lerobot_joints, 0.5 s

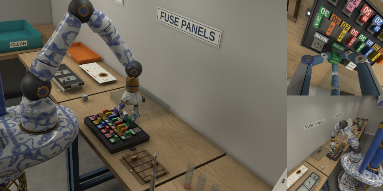R joints -9 31 -24 118 23 36 -121, 456 -69 77, 0 2 -100, 0 100 2, 26, tips 0 -20 145, 19 10 146, -19 11 146. Torso joints 541. Base. Camera -242 -1103 874, 52 71 -48, 82 -56 7
{"j1.pos": -9.0, "j2.pos": 30.8, "j3.pos": -23.7, "j4.pos": 117.8, "j5.pos": 23.0, "j6.pos": 35.9, "j7.pos": -120.8, "grip.pos": 18, "thumb_x.pos": 0.0, "thumb_y.pos": -20.0, "thumb_z.pos": 145.3, "index_x.pos": 18.6, "index_y.pos": 10.2, "index_z.pos": 146.1, "middle_x.pos": -19.3, "middle_y.pos": 10.8, "middle_z.pos": 145.9, "t1.pos": 540.8, "forward.pos": 0.0, "left.pos": 0.0, "turn_left.pos": 0.0}

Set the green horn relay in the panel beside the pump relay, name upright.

{"j1.pos": -8.3, "j2.pos": 32.0, "j3.pos": -22.8, "j4.pos": 117.8, "j5.pos": 23.7, "j6.pos": 34.9, "j7.pos": -121.4, "grip.pos": 8, "thumb_x.pos": 0.0, "thumb_y.pos": -2.8, "thumb_z.pos": 137.1, "index_x.pos": -8.4, "index_y.pos": -1.7, "index_z.pos": 130.1, "middle_x.pos": 7.3, "middle_y.pos": -1.6, "middle_z.pos": 130.4, "t1.pos": 540.5, "forward.pos": 0.0, "left.pos": -0.1, "turn_left.pos": 0.0}
